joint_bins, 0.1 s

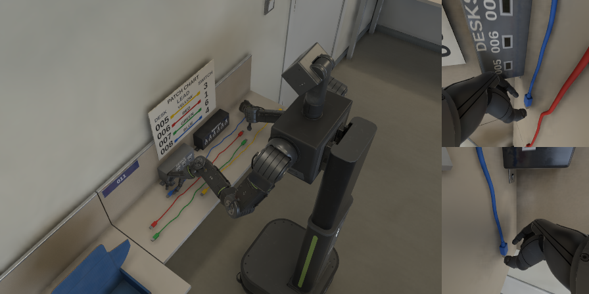R joints 12 22 -25 75 -35 -59 23, 528 -373 27, 0 -76 -65, 100 0 0, 16, tips 13 19 105, 13 59 106, 5 36 62, -8 34 56, -18 33 50. L joints 14 8 -27 73 -45 -67 23, 533 259 30, 0 75 -66, -100 0 0, 16, tips 13 -19 105, 13 -59 106, 5 -37 62, -8 -34 56, -18 -33 51. Torso joints 805. Base. Camera -285 932 1554, 39 -51 -77, -80 -59 -2

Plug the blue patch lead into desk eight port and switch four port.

129 127 128 125 127 129 129 50 128 128 128 128 128 128 128 128 128 128 128 128 128 128 128 129 127 128 124 127 130 131 50 128 128 128 128 128 128 128 128 128 128 128 128 128 128 128 128 128 128 128
